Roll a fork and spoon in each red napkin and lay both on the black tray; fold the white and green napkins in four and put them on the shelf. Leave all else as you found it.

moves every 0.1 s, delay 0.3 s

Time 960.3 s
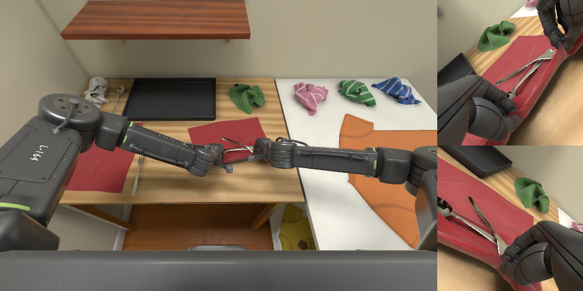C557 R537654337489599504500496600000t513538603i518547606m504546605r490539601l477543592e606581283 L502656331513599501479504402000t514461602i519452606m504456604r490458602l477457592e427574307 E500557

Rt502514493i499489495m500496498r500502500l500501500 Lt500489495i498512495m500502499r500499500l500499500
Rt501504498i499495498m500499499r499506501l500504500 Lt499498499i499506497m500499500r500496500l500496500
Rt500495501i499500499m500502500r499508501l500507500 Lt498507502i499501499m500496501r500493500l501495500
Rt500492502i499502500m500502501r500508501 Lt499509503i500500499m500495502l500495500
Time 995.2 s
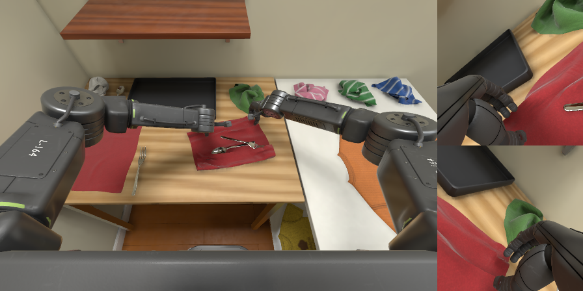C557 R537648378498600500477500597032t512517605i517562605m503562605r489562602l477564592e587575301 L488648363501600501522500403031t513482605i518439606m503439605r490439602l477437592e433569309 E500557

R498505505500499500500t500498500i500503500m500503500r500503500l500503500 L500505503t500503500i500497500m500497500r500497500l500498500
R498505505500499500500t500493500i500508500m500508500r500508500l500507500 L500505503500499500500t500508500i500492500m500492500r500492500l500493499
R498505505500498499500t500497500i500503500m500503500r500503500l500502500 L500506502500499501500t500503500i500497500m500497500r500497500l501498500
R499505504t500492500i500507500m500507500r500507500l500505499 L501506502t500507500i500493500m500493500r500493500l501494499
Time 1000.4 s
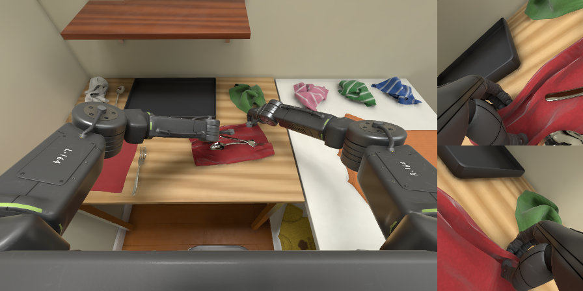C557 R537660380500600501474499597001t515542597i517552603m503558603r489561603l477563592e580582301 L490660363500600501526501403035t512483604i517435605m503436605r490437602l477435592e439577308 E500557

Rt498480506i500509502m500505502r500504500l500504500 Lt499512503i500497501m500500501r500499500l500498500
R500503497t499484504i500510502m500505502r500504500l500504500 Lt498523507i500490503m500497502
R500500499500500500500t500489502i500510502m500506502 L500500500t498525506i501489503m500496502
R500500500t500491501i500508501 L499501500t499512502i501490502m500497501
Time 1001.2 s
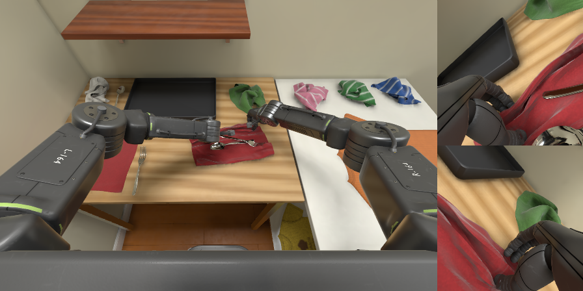C557 R537660380500600501474499597030t513519605i517562606m503561605r489561603l477562592e581582301 L490660363500600501526501403031t512482605i518438606m503439605r490439602l476437592e439577308 E500557

Ri500497500m500501500 Li500499500
Rt500503499m500500499r500498500l500498500 Lt500501500
Rt501515497i500494499m500496499r500496500l500496500
Rt502524494i499489498m500493499 Lt501499500i499500500
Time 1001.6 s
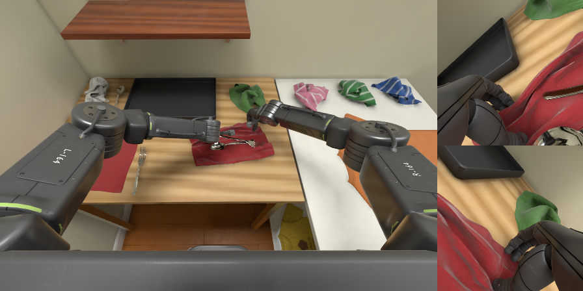C557 R537660380500600501475499597035t512515605i518564606m503562606r489561603l477563592e581582301 L490660363500600501526501403034t512485605i518437606m503439605r490439602l476437592e439577308 E500557

Rt503527491i499487496m500492498 Li500501500
Rt501514496i500491498m500494499r500496500l500497500 Lt501498500
Rt500501501i500498500r500495500l500495500 Li500502500
Rt499493504i500501501m500499501 Lt501497500
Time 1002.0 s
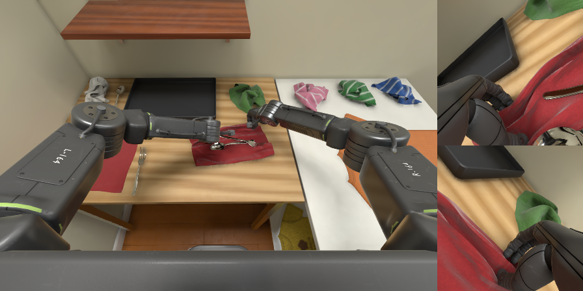C557 R537660379500600501474499597006t514536600i517553604m503556604r489557603l476559592e581582301 L490660362500600501526501403034t512485604i518437606m503439605r490439602l476437592e439577308 E500557

Rt499493504i500501501m500499501r500496499l501495500 Li500503500
Rt499493503i500502501r500497500
Rr500497500l500497500 Lt500498500
Rt499497501r500497500l500498500 Lt500498500i500502500
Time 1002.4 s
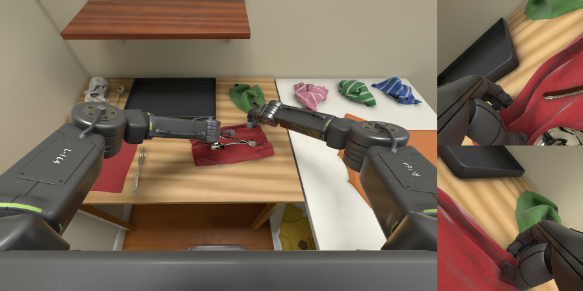C557 R537660379500600501474499597004t514535602i517552604m503553604r489552602l477554592e581582301 L490660362500600501526501403033t513483604i518438606m503439605r490439602l476437592e439577308 E500557

Rt500497501
Ri500501501 Lt500498500
Rt500497501m500500501l500499500
Lt500497500i500503499m500502500r500502500l500502500
Lt501486497i500509498m500504499r500506500l500507500
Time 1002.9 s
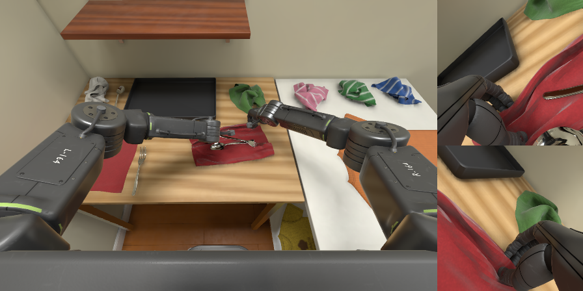C557 R537660379500600501474499597010t513529604i517552605m503552605r489548602l477550592e581582301 L490660363500600501526501403030t513482605i518439606m503439605r490439602l476437592e439577308 E500557

Rm500499500r500499500l500499500 Lt502474491i499515496m500507498r500506500
Lt503469487i499516495m501508497r500505500l501505500
Li499513496m501508498r500504500l501504500
L500500498t502486494m500506499r500504500l500504500
L500501498t502491496i500510497m500503500r500504500
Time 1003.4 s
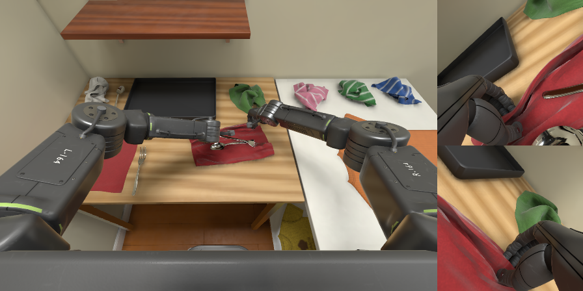C557 R537660379500600501474499597011t513528604i517552605m503552605r489548602l477549592e581582301 L490660362500600501526501403005t514465600i517450603m503444604r490444602l476443592e439577308 E500557

Lt501495499i500508498m500502500r500504500l500503500
Lt500499501i501506499m500502500r500503500l500503500
Lt500503502i500504499m500501500r500503500l500503500
Lt500501501i500505499m500502500
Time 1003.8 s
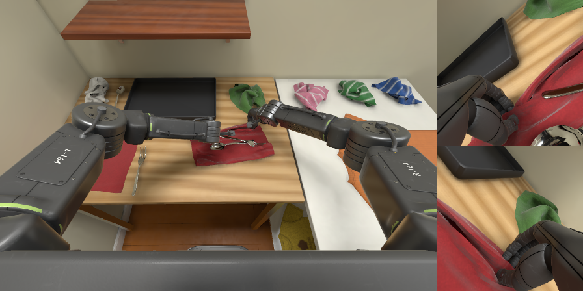C557 R537660379500600501474499597011t513528604i517553605m503551605r489547602l477549592e581582301 L490660362500600501526501403000t514461599i517450604m504448603r490449602l477447592e439577308 E500557

L499502498r500502500l500502500
L499502497t501495499i500505499m500502500
Lt502484493i500511496m500505499
L500502497t504476486i499516493m500507497
L500502497t504476486i499517493m500508497r500501500l500501500
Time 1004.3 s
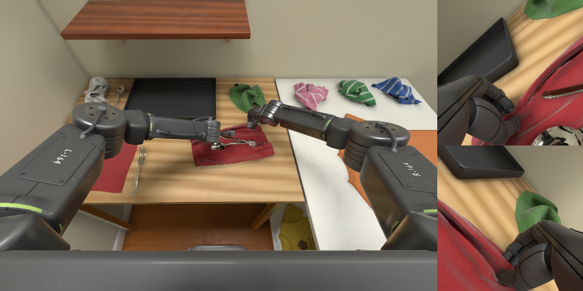C557 R537660379500600501474499597011t513528604i517553605m503551605r489547602l477549592e581582301 L490660362500600501526501403001t513464601i517452604m504450604r490453602l476451592e439577308 E500557

Li500518492r500502500l500502500
Lt505476486
L499502498i502520492m501507498r500502500
Lt503476486l501502500
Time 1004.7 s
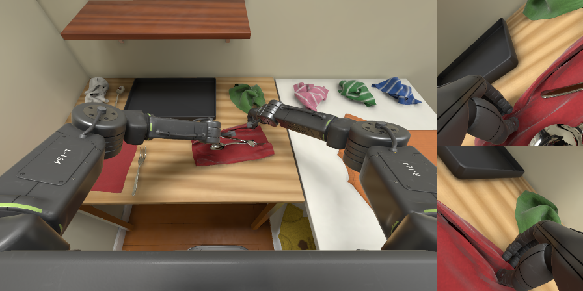C557 R537660379500600501474499597011t513528604i517553605m503551605r489547602l477549592e581582301 L491660362500600501526501403000t512462601i514450605m503452603r490454602l476452592e439577308 E500557

Li499521491
Lt503476485i500522491m500506497r500501500
Lr500501500l500501500
L498502499t503475485
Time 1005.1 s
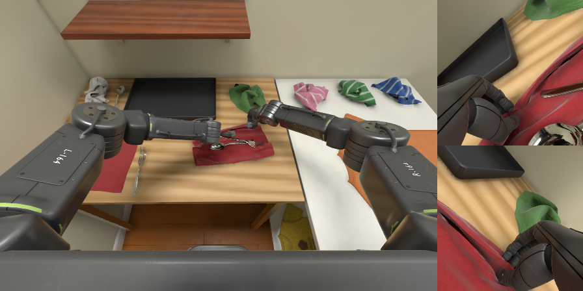C557 R537660379500600501474499597011t513528604i517553605m503551605r489547602l477549592e581582301 L491660362500600501526501403000t514461601i516450605m504454603r490456602l477454592e439577308 E500557

Lt503475485m501506497r500501500l500501500
Li498522490r500501500
Ll500501500
Lr500501500
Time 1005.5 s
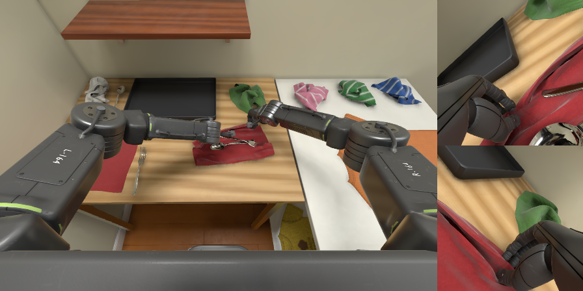C557 R537660380500600501474499597011t513528604i517553605m503551605r489547602l477549592e581582301 L491660362500600501526501403000t515461601i519450606m503456603r490457602l477456592e439577308 E500557

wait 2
R499497499
R499491499
R499486499
R499484499
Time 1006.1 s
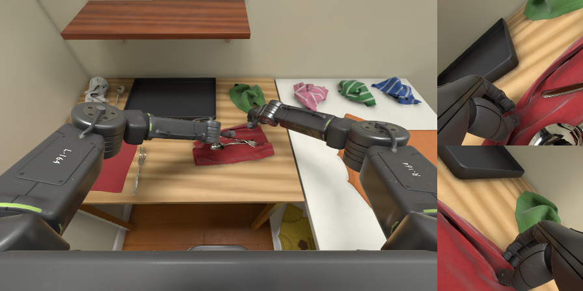C557 R537660380500600501474499597011t513528604i517553605m503551605r489547602l477549592e581582301 L491660362500600501526501403000t514461601i518450606m503456603r490458602l477457592e439577308 E500557

R498487499t500499500i500501500m500501500r500501500l500501500
Rt500497500i500502500m500503500r500504500l500504500
R499497498t500494500i500504500m500506500r500509500l501508500
R499499497t500491500i500507500m500509500r501509500l500510500
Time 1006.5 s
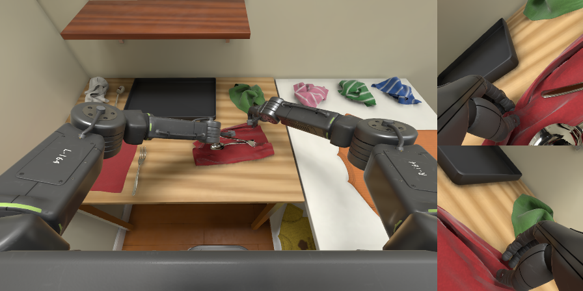C557 R537655379500600501474499597012t513528604i517553605m503551605r489547602l477549592e583580301 L491660362500600501526501403000t514461601i518450606m503456603r490458602l477457592e439577308 E500557

R498499496t500495500i500504500m500505500r500508500l500508500
R498499496t500495500i500504500m500505500r500507500l500506500
R498499496t500496500i500503500m500503500r500506500l500506500
R499500496t500495500i500505500m500505500r500506500l500506500
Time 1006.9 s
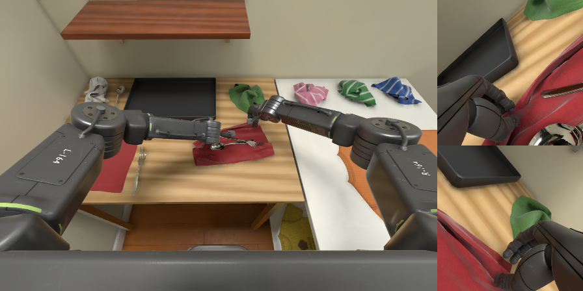C557 R537654379500600501474499597026t513520604i517559605m503559605r490557602l477559592e584579301 L491660362500600501526501403000t514461601i518450606m503456603r490458602l477457592e439577308 E500557

Rt500495500l500505500
R499500497t500491500i500508500m500508500r500508500l500508500
Rt500487500i500512500m500512500r500512500l500512499
Rt500487500i500513500m500513500r500513500l500512498
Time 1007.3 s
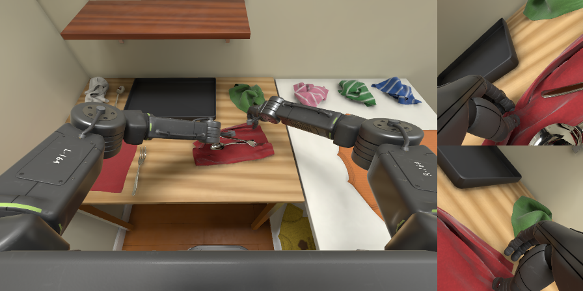C557 R536654378500600501474499597034t513516604i517563605m503563605r489564602l477565592e584579300 L491660362500600501526501403000t514461601i518450606m503456603r490458602l477457592e439577308 E500557

Rt500491500
hold
hold
hold
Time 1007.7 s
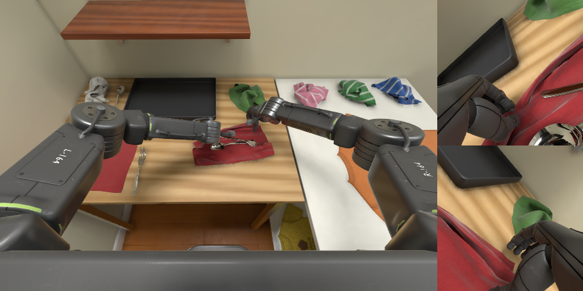C557 R536654377500600501474499597063t513502604i517577605m503577605r489578602l477579590e585579300 L491660362500600501526501403000t514461601i518450606m503456603r490458602l477457592e439577308 E500557

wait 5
R499502499
R498505498
R498509497
R497511496
R497510496
R497509497
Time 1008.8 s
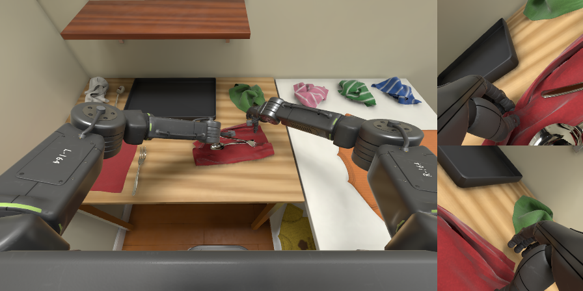C557 R536656377500600501474499597065t513500604i517578605m503578605r489579602l477580590e584580300 L491660362500600501526501403000t514461601i518450606m503456603r490458602l477457592e439577308 E500557

hold
hold
R499500499
hold
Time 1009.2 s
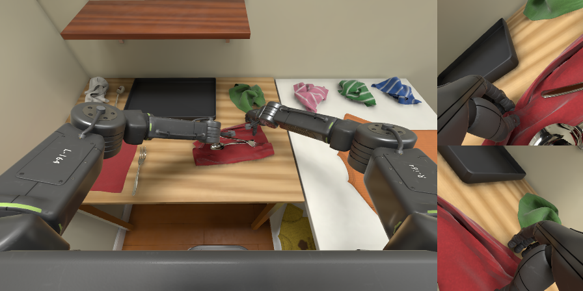C557 R535659376500600501474499597065t513500604i517578605m503578605r489579602l477580590e583582300 L491660362500600501526501403000t514461601i518450606m503456603r490458602l477457592e439577308 E500557

hold
R499501499
R499504499
R499505499
R499506499
R500505499 Lm500506497
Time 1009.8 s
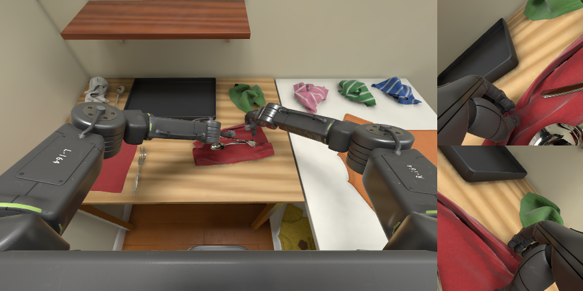C557 R535660376500600501474499597065t513500604i517578605m503578605r489579602l477580590e582583300 L491660362500600501526501403000t514461601i518450606m503456603r490458602l477457592e439577308 E500557

R500504499
R500503498 Lt503475484
Rm500501501 Li499523489
hold
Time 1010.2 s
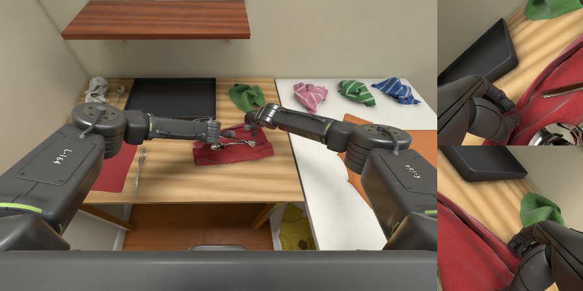C557 R535660377500600501475499597066t512499604i517578605m503578605r489579602l477580590e582583300 L491660362500600501526501403000t514461601i518450606m503456603r490458602l477457592e439577309 E500557

Rm501501501
Rt501501501
hold
Rt501502500i500499500m500499500r500499500l500499500
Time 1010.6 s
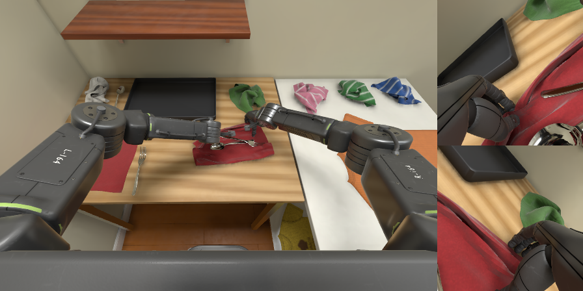C557 R535660376500600501474499597066t512500604i517578605m503578605r489579602l477580590e582583300 L491660362500600501526501403000t514461601i517450606m503456603r490458602l477457592e439577308 E500557

R500503499t501508501i500496501m500498500r500495500l500496502
Rt501521500i500489501m500494500r500494500l500495502
R500502499t502534496i500483500m500490500
Rt503538493i500483498m500490499
R500503499t503531490i500484496m500487498r500495500l500495500
Rt501513495i500490498m500492499r500496500
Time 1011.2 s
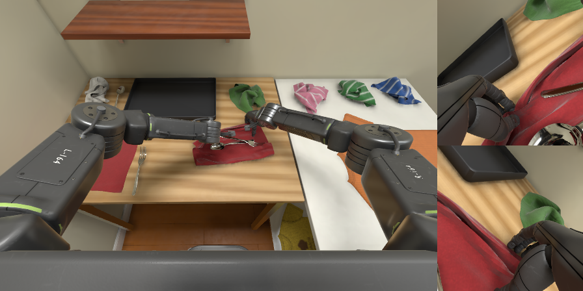C557 R535660376500600501474499597060t512503605i517574606m503577605r489575602l477577591e582583300 L491660362500600501526501403000t514461601i517450606m503456603r490458602l477457592e439577308 E500557

R500501497t499490503i500502500m500499500r500499500l500499500
Rt498471507i500515502m500508501r500503500
Rt498468506i500518502m500510502r500504500l500504500
Ri500517501m500510501
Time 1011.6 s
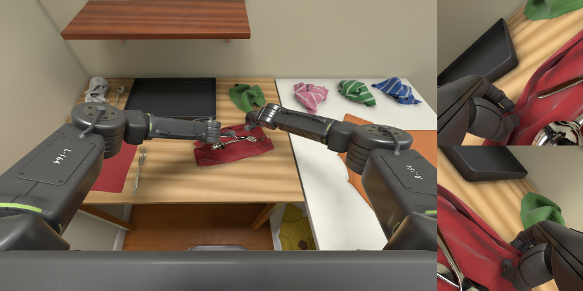C557 R535660376500600501474499597006t515540598i517555603m503563604r489570602l477570592e582583300 L491660362500600501526501403000t514461601i517450606m503456603r490458602l477457592e439577308 E500557

Rt499483501m500504501
Rt500487500i500502500m500501500l500501500
Rt500489499i500499500
Rt500498500i501500500r500497500l500497500
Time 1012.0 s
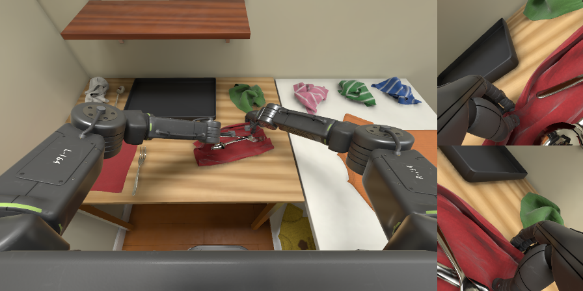C557 R535660376500600501474499597046t513513604i517572606m503572606r489573602l477574592e583583300 L491660362500600501526501403000t514461601i517450606m503456603r490458602l477457592e439577308 E500557

Rt501514499i500495500m500497499r500496500l500496500
Rt502530497i500488500m500493500l500497500
Rt503541490i499481498m500490498l500500499
R500502499t503536488i499481496m500488498r500495500l500498498
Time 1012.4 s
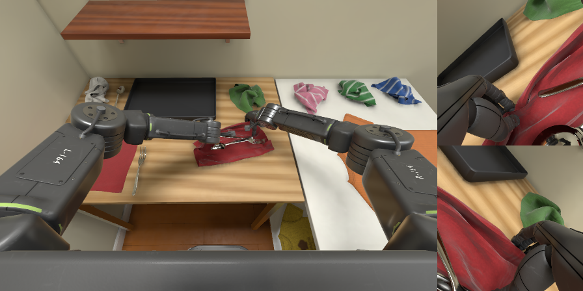C557 R535660376500600501474499597059t512502604i518574605m503574605r489572602l477572592e583583300 L491660362500600501526501403000t514461601i517450606m503456603r490458602l477457592e439577308 E500557

R500502498t499485502i500503500m500499500r500498500l499500499
Ri501511501l500498499
R499499499t498470507i501515502m500506502l499502499 L499499499500500500500
R499500500t499486502i501512501l500502499
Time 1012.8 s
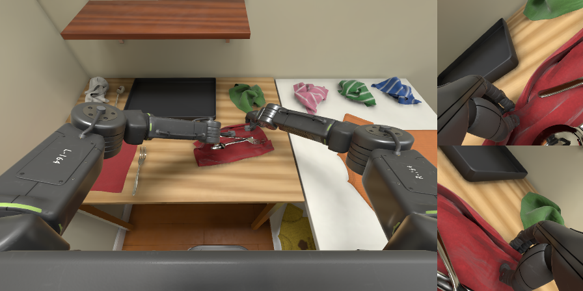C557 R535660376500600501474499597004t515542596i517555603m503562603r489567602l478567593e583583299 L491660362500600501526501403000t514461601i517450606m503456603r490458602l477457592e439577308 E500557

Rt500491501i500503501m500501501
Rt500493501i500498500 L500500499
Ri500496500 L500500499
hold
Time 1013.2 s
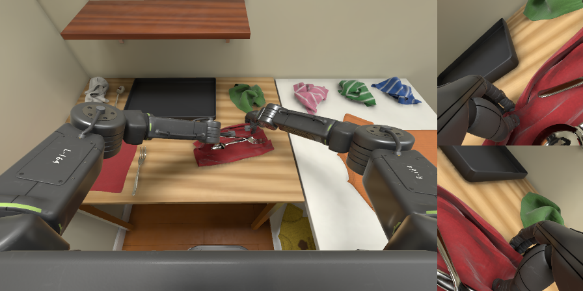C557 R535660376500600501474499597043t512513604i518571605m503567605r489567602l477569592e583583299 L491660362500600501526501403000t514461601i517450606m503456603r490458602l477457592e439577308 E500557

hold
Rt500499500
hold
Rt501500500
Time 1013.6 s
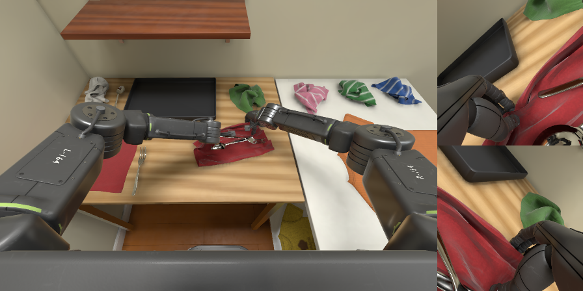C557 R535660376500600500474500597045t512510605i518567605m503566605r489567602l477569591e583583299 L491660362500600501526501403000t514461601i517450606m503456603r490458602l477457592e439577308 E500557

Rt501501500m500499499
hold
Rt501502500
hold
hold
Rt501502500
hold
R500501499t501503500
hold
hold
Rt501503500
Rt501504500
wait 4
Rt500504499
hold
hold
Rt500501500m500501501
Rt500502500i500498500m500499500r500498500l500497500
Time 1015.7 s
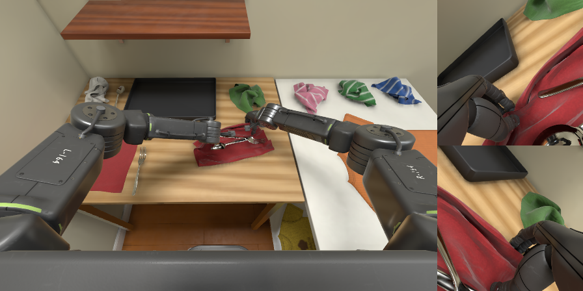C557 R535660375500600500474500597041t513513604i518567605m503566605r489567602l477569591e583583299 L491660362500600501526501403000t514461601i517450606m503456603r490458602l477457592e439577308 E500557

R500501499t500505500i500497500r500494500l500494500
Rt501519497i499490499m500495499
Rt503531490i499483496m500492498l500496500
Rt503532487i499480495m500489498r500496500l500497500
Rt499487503i501502501m500498501r500499500l500499500
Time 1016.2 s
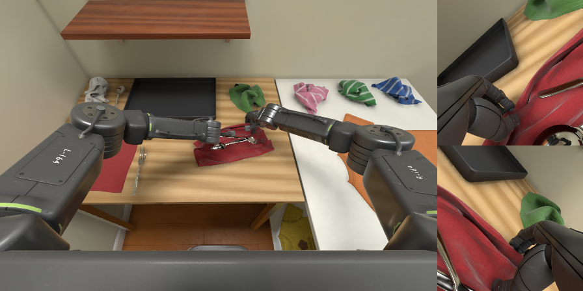C557 R535660376500600501474499597036t513517604i518566605m503566605r489564602l477565591e583583299 L491660362500600501526501403000t514461601i517450606m503456603r490458602l477457592e439577308 E500557

R499500499t498480508i501507503m500502502r500498500l500498500
R499501499t499486506i501505502m500502502r500496500l500496500
Rt501509498i500497500m500498500r500494500l500494500
Rt502519494i499491498m500495499
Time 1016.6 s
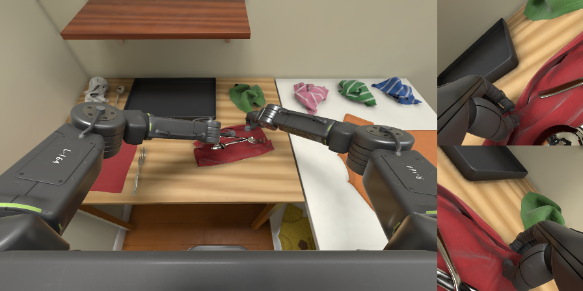C557 R535660375500600501474499597015t513528603i518555604m503558604r489560602l477562591e583583299 L491660362500600501526501403000t514461601i517450606m503456603r490458602l477457592e439577308 E500557

R500502498t502518494m500495499r500497500l500497500
Rt502521489i499486495m500492497r500497500l500497500
Rt502518490i500487495m500492498r500497500l500497500
Rt503518490i500485495r500497500l500497500
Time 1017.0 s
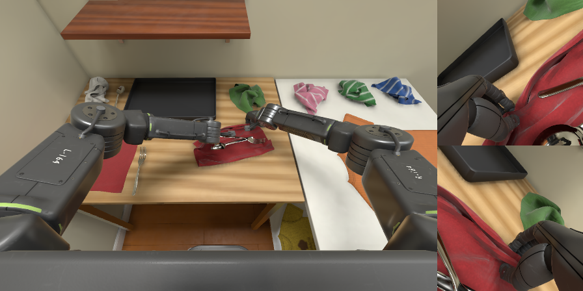C557 R535660376499600501474499597001t514540600i517552604m503555604r489554602l477556592e583583299 L491660362500600501526501403000t514461601i517450606m503456603r490458602l477457592e439577308 E500557

Rm500495499
Rt503518489i499483494m501494498r500498500l500497500
Rt502519488i499482493r500498500
Rr500498500l500498500
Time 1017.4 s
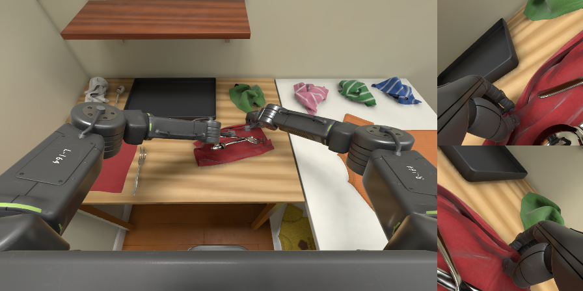C557 R535660376499600501474499597000t514542599i517553604m503551603r489551602l477553592e583583299 L491660362500600501526501403000t514461601i517450606m503456603r490458602l477457592e439577308 E500557

Rt503519488i500481493m500494498r500498500
Rl500499500
hold
Rt503520487m500494497r500499500l500499500
Ri500480492
Rt503521487m501494497r500499500l500499500
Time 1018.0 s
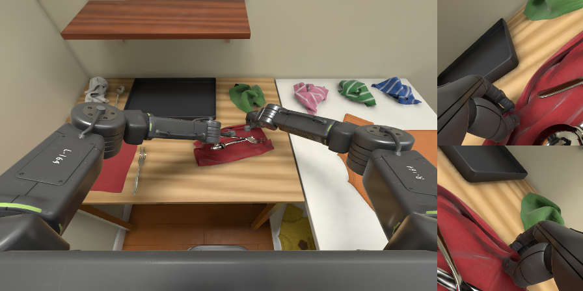C557 R535660376499600501474499597000t514542600i517552605m503549604r489548602l476550592e583583299 L491660362500600501526501403000t514461601i517450606m503456603r490458602l477457592e439577308 E500557

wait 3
R501499498 L500498498
R501496497 L500495497
R502493497499500500500 L500492497
R501489496m500493497 L501490496500500499500
R500487494 L501488494
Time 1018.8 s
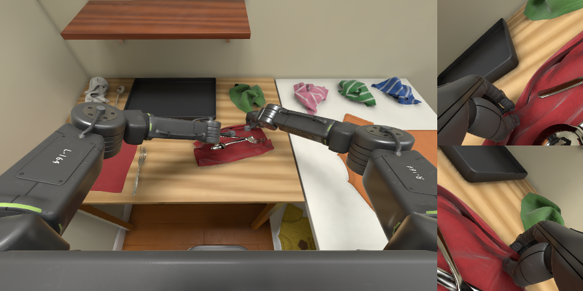C557 R535660376499600501474499597000t514543600i516553605m503549604r489547602l476549591e583583299 L491660362500600501526501403000t514461601i517450606m503456603r490458602l477457592e439577308 E500557

R501486493 L501488493
R501486493499500500500 L500488494499500499500
R501487494499500501500r500499500 L501489494
R501488493 L501489493
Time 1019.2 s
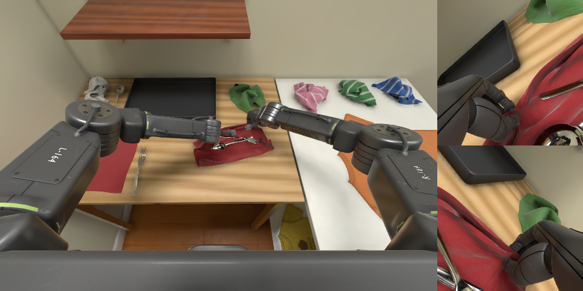C557 R536657374499600500474500597000t514543600i516553605m503549604r489547602l476549591e586581298 L491657360501600501526501403000t514461601i517450606m503456603r490458602l477457592e437575308 E500557

R501489492 L502489492500500499500
R502488491500500501500 L502489491
R503488490 L502489490501500498500
R503488489499500502500 L502489489e495493501
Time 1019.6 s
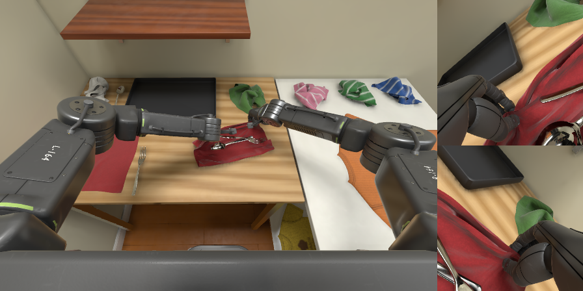C557 R536652372498600499474500597000t514543600i516553605m503549604r489546602l476549591e590579297 L492653358502600500526500403000t514461601i517450606m503456603r490458602l477457592e434573308 E500557

R503489488499500502500 L502489488501500498500
R503489488499500502500 L503489488500500498500
R503490488l500499500 L503489489500500498500
R503491489500500502500 L502490489
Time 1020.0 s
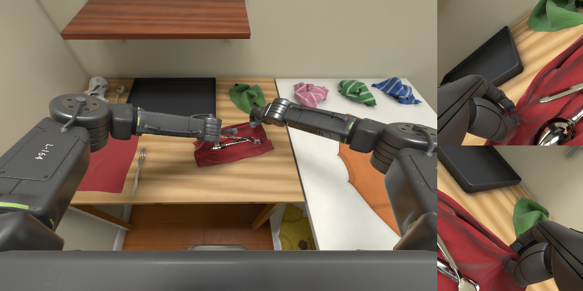C557 R537649369497600499474500597000t514543600i516553605m503549604r489546602l476549591e593578296 L492649355503600501526500403000t514461601i517450606m503456603r490458602l477457592e433571309 E500557

R502492490 L502492490500500499500
R502493492 L502493491500500499500
R501494494499500501500 L502495493
R501496496 L500496496500500499500
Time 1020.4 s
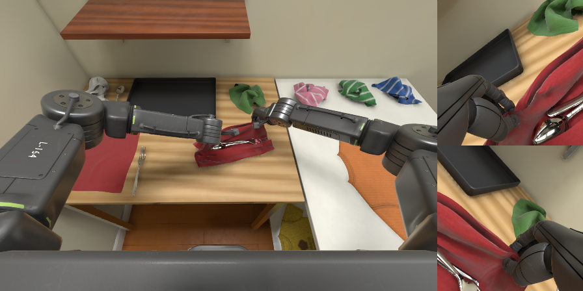C557 R538645365495600499474500597000t514543600i516553605m503549604r489546602l476548591e598576293 L494645351505600501526500403000t514461601i517450606m503456603r490458602l477457592e431569309 E500557

R500498497
hold
hold
hold
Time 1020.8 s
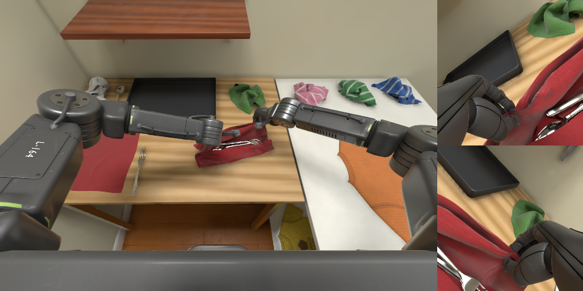C557 R539644364494600498475500597000t514543600i516553605m503549604r489546602l476548591e600575292 L494644349506600501526500403000t514461601i517450606m503456603r490458602l477457592e430569309 E500557

R500497497 L500498497
R501495495 L501496495
R501493493 L501494493501500499500e501493502
R501492492 L501492491e501490503
R501492491 L502491490501501499500e500487503
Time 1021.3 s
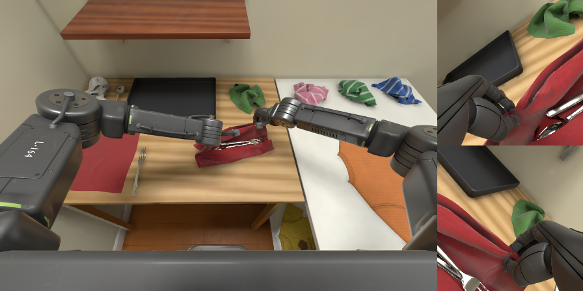C557 R539644363494600498475501597000t514543600i516553605m503549604r489546602l476548591e600575292 L494644349507600501526499403000t514461601i517450606m503456603r490458602l477457592e430569309 E500557

R502491490500499500500 L502491490e502489503
R502491490 L502491491e502487503
R502492491 L502492491500501500500e503488503
R502493492 L502493492e503488503
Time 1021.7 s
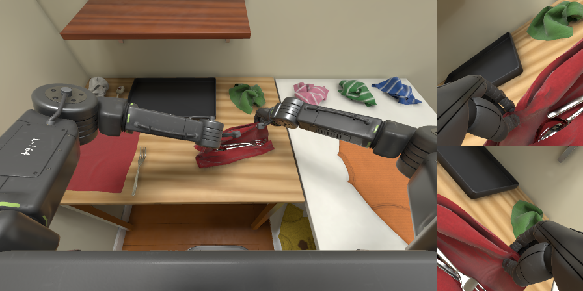C557 R540641361494600498474500597000t514543600i516553605m503549604r489546602l476548591e603574290 L495641347508600502525500403000t514461601i517450606m503456603r490458602l477457592e430565310 E500557

R501494494 L501495493e504489503
Le502492502
hold
hold
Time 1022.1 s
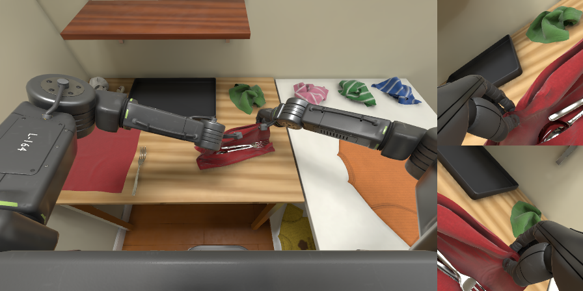C557 R541639358493600498474500596000t514543600i516553605m503549604r489546602l476548591e605573289 L496639344508600502524500403000t514461601i517450606m503456603r490458602l477457592e431561311 E500557

R499499498 L499499499
R499499498501500500500
hold
hold
